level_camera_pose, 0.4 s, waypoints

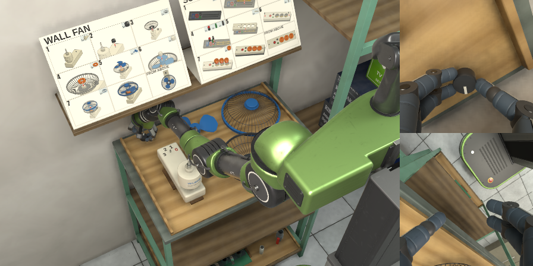R 461 1434 1001, -20 98 -10, -6 -11 -99, 51, tips 0 -35 145, 12 33 147, -12 33 147. L -247 1467 1217, -10 98 14, -97 -13 20, 21, tips 0 19 144, 12 -19 146, -12 -19 146. Base. Camera 2354, -1 77 64, 100 1 0
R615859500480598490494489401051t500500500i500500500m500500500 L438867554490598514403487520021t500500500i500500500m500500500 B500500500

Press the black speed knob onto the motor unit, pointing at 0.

L440856552456586525411455501006t500488496i500510497m500510497
